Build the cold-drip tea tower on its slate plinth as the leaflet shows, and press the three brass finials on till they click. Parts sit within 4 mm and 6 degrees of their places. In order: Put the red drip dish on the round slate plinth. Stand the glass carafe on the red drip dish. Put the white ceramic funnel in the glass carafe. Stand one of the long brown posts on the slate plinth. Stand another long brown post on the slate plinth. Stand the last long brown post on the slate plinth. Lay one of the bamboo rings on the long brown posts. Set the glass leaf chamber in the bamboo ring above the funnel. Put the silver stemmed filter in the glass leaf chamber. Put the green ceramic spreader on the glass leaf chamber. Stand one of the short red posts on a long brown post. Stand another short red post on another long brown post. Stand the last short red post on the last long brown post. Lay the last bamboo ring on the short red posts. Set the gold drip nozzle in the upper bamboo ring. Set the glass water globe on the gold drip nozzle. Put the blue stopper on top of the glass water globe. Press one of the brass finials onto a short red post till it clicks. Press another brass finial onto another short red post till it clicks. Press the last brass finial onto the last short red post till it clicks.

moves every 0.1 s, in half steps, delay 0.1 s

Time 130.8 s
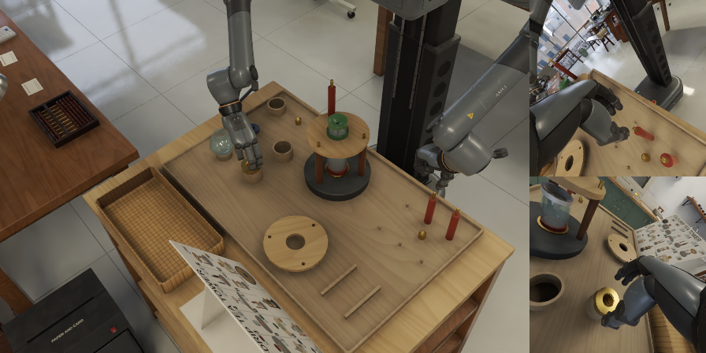C548 R462767505501600498537498407071t517503624i528591625m506590625r487540567e466677605 L580749458501600500537500407035t517479624i526427625m506427624r487460567e630646484

hold
hold
hold
hold
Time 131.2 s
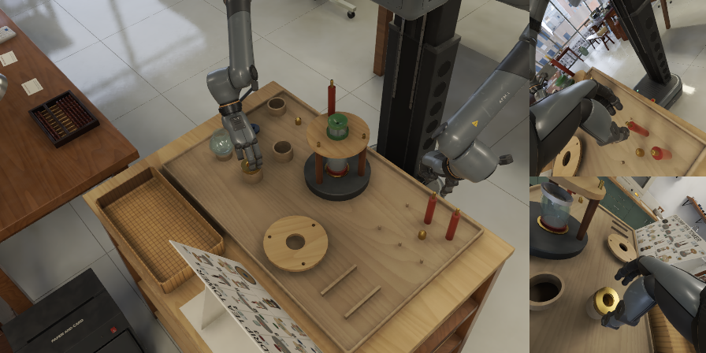C548 R462767506501600498537498407071t517503624i528591625m506590625r487540567e466677605 L581750457501600500537500407035t517479624i526427625m506427624r487460567e629647484

L498518500
L498538500
L498544500e481520487
L500540498e483518489
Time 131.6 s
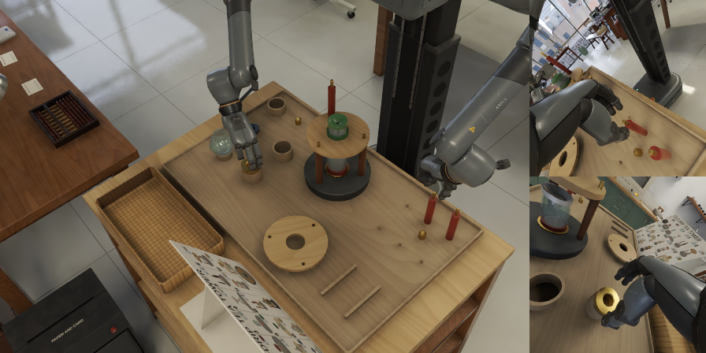C548 R462767506501600498537498407071t517503624i528591625m506590625r487540567e466677605 L581755457501600500537500407035t517479624i526427625m506427624r487460567e628649483

L498536500e486518491
L502536502e486518491
L498534500
L500530500
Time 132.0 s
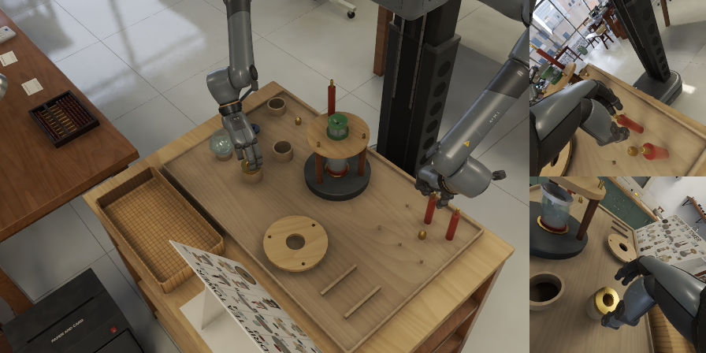C548 R462767505501600498537498407071t517503624i528591625m506590625r487540567e466677605 L580763457501600500537500407035t517479624i526427625m506427624r487460567e625653480

L500518500
L500506500
hold
hold
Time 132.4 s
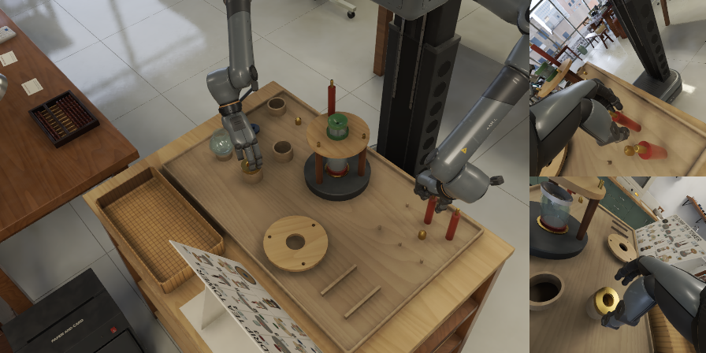C548 R462767505501600498537498407071t517503624i528591625m506590625r487540567e466677605 L580767457501600500537500407035t517479624i526427625m506427624r487460567e623656479

Lt500497500i500502500m500502500
Lt500495500i500505500m500505500
hold
Lt500496500i500505500m500505500
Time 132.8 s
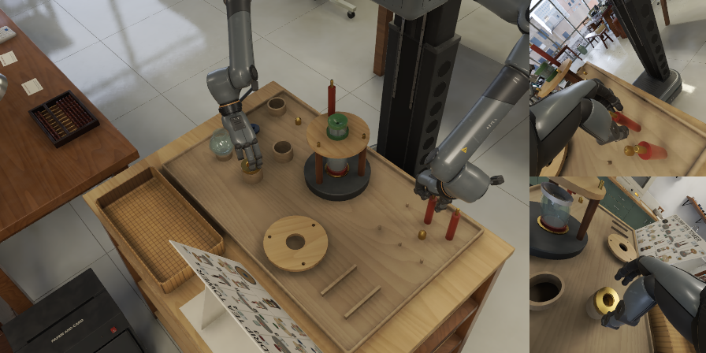C548 R462767505501600498537498407071t517503624i528591625m506590625r487540567e466677605 L580767457501600500537500407027t517475624i526431625m506431624r487460567e623656479

Lt500496500i500505500m500505500
Lt500496500i500505500m500505500
Lt500496500i500505500m500505500
Lt500496500i500505500m500505500
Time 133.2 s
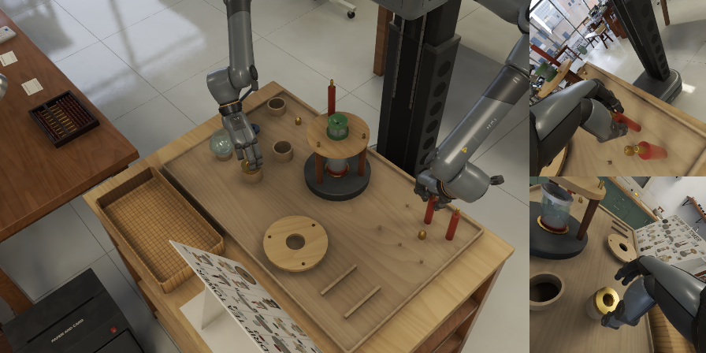C548 R462767505501600498537498407071t517503624i528591625m506590625r487540567e466677605 L580767457501600500537500407018t517471624i525436625m506436624r487460567e623656479

Lt500496500i500505500m500505500
Lt500501500i500500499m500505500
Lt500495499i500503499m500502499
Lt501485495i499507497m500505497r500500498
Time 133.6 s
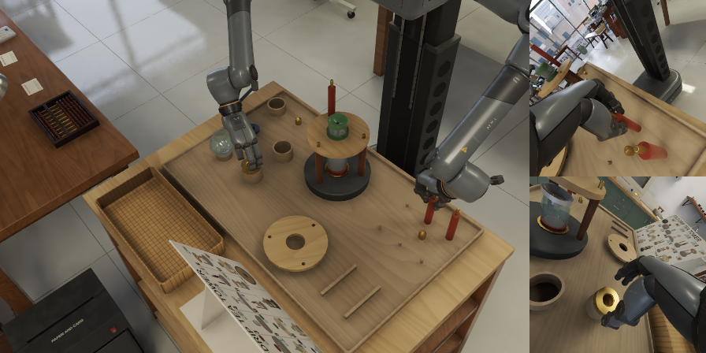C548 R462767506501600498537498407071t517503624i528591625m506590625r487540567e466677605 L580767457501600500537500407014t517471624i525439625m506441625r487460567e623656479

Lt502479493i499510497m500506496r500500497
Lm500507496
L500496502r500500497
L500482502m500508497r500500497
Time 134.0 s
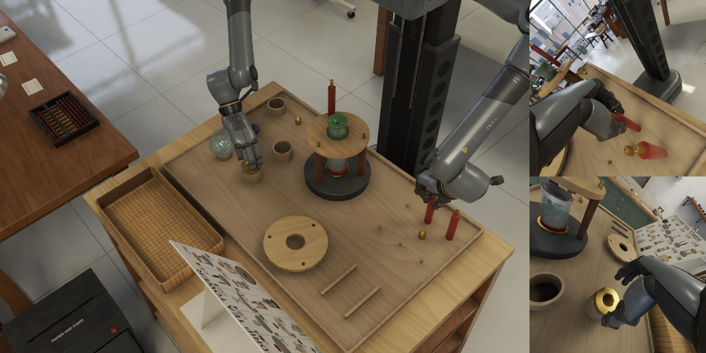C548 R462767505501600498537498407071t517503624i528591625m506590625r487540567e466677605 L580767457501600500537500407011t516468623i525439624m506441624r487460563e623655480

L498466500t503483495i499510497
L492464502r500500497
L484468507
L465462516
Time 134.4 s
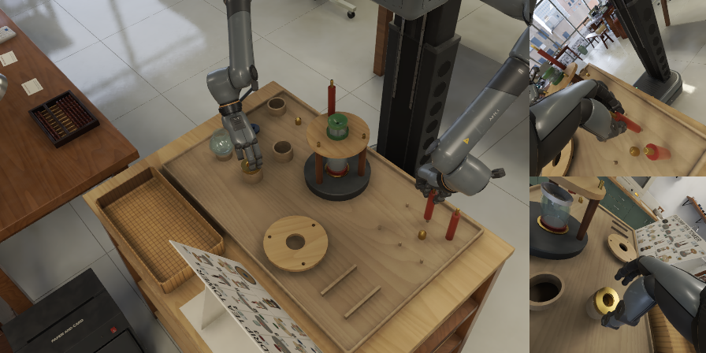C548 R462767506501600498537498407071t517503624i528591625m506590625r487540567e466677605 L579760457501600500537499407011t517468623i525439625m506441624r487460560e625652481

L445452523r500499498
L431444527
L425438530500498500500
L423432530500492500500r500499498
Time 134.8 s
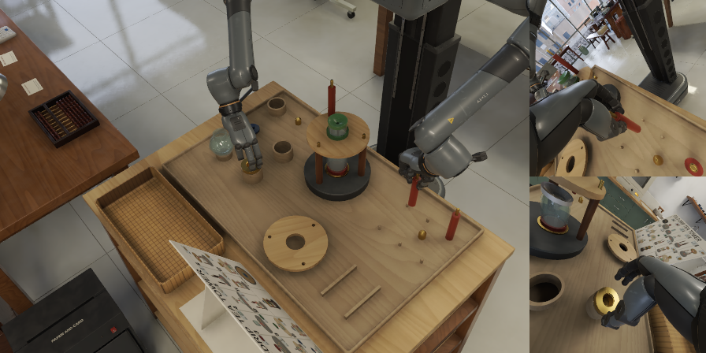C548 R462767505501600498537498407071t517503624i528591625m506590625r487540567e466677605 L567750462501600500537500407011t517468623i525439625m506441624r487459558e626649481

L423432528500484500500
L423432528500478500500
L425432528500476500500
L427430527502474500500
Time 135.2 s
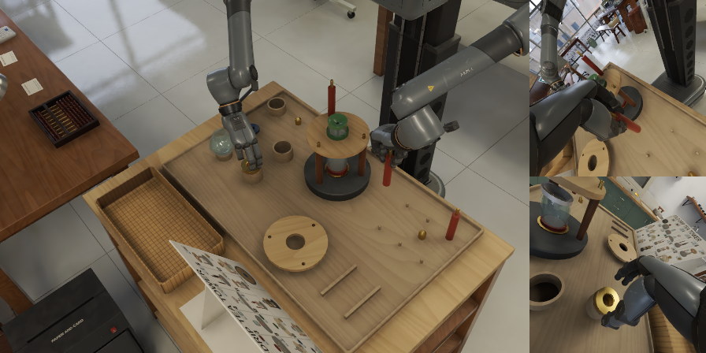C548 R462767505501600498537498407071t517503624i528591625m506590625r487540567e466677605 L550735468501600499548499412011t517468623i525439625m506441624r487458556e625645482

L427428527502474500500
L425432530500474502500
L424438536500474502500
L420454546500474500500t502481493i499511496m500508496r500499500
